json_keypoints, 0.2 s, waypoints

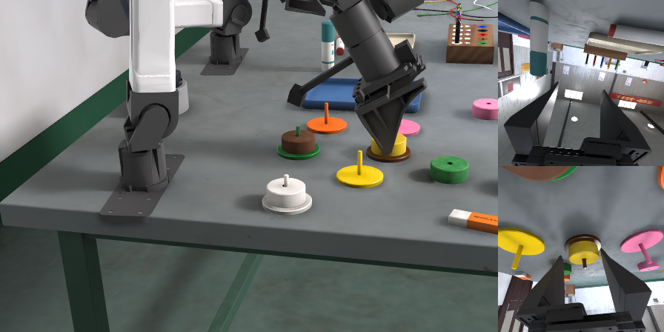R 390 -186 26, 49 -4 -87, 3 100 -3, 66. L 268 316 108, 96 -15 -22, 16 99 2, 75. Camera 377 -1216 443, -17 90 -41, 99 16 -5
{"right": {"points": [331.4, -181.3, 130.9, 388.5, -229.0, 27.4, 391.5, -143.3, 25.1]}, "left": {"points": [152.1, 334.2, 134.2, 275.4, 362.6, 108.7, 260.0, 268.8, 107.0]}}

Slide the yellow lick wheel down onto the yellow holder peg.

{"right": {"points": [334.1, -179.3, 129.7, 392.6, -216.9, 26.4, 394.8, -150.4, 24.9]}}
